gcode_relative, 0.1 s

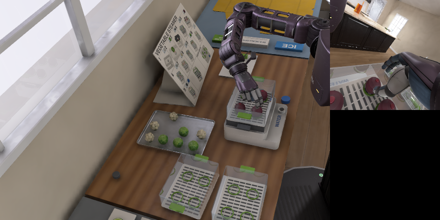R 335 32 168, -23 25 -94, -21 93 30, 46, tips 13 10 104, 20 68 105, 5 68 106, -9 34 54, -18 32 48. Base. Camera 539 998 1057, 9 -73 -67, -99 -1 -13

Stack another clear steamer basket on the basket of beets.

G91 G1 X9.0 Y-3.8 Z9.0 A-0.7 B-0.8 C-5.4 S45.3
